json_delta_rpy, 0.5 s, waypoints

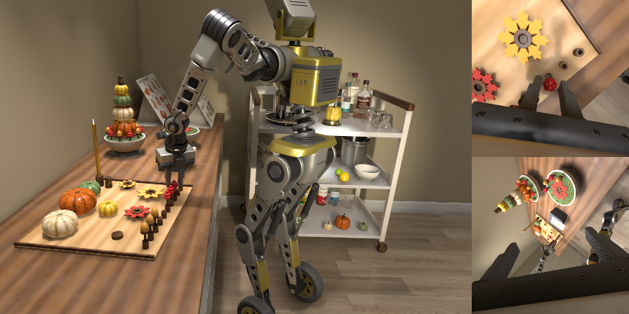R 557 -97 395, -12 75 -65, -26 -65 -71, 110. L 84 522 72, 18 -5 -98, -26 -97 0, 29. Base. Camera -742 1089 520, 66 -67 -34, -71 -71 4

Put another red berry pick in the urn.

{"right": {"position": {"x": -0.6, "y": -0.1, "z": 0.0}}, "left": {"position": {"x": -0.5, "y": 0.0, "z": -9.2}, "rotation": {"roll": -0.7, "pitch": -0.2, "yaw": 0.4}}, "base": {"forward": -0.7, "left": 0.1, "turn_left": 0.0}}
